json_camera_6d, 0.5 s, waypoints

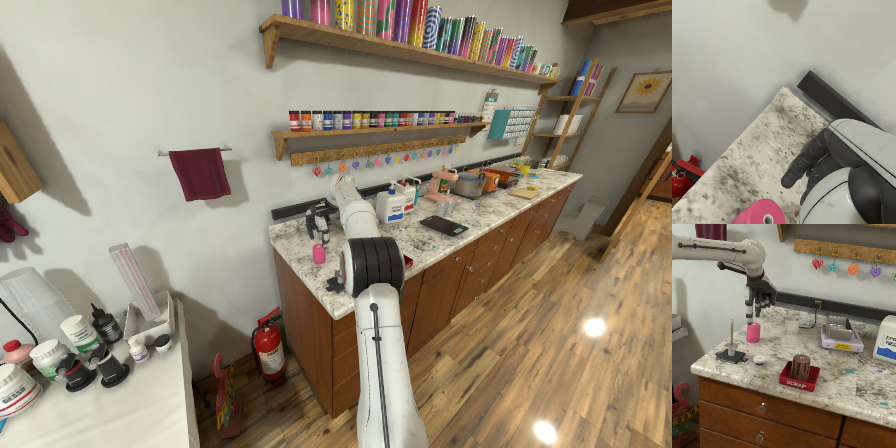R -77 67 953, 0 89 45, -62 -35 70, 47, tips 21 19 176, 21 113 178, 9 62 105, -14 57 94, -30 55 85. Base. Camera 599, 0 -89 -45
{"arm": {"position": [-0.077, 0.067, 0.953], "rotation": [-0.785, 0.277, -0.555, -0.620, -0.349, 0.702], "gripper": 0.047, "thumb": [0.021, 0.019, 0.176], "index": [0.021, 0.113, 0.178], "middle": [0.009, 0.062, 0.105], "ring": [-0.014, 0.057, 0.094], "little": [-0.030, 0.055, 0.085]}, "base": [0.000, 0.000, 0.000]}

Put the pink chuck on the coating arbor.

{"arm": {"position": [-0.074, 0.094, 0.965], "rotation": [-0.785, 0.277, -0.555, -0.620, -0.350, 0.702], "gripper": 0.033, "thumb": [0.021, 0.028, 0.176], "index": [0.022, 0.102, 0.178], "middle": [0.008, 0.061, 0.105], "ring": [-0.014, 0.057, 0.094], "little": [-0.029, 0.055, 0.085]}, "base": [0.000, 0.000, 0.000]}
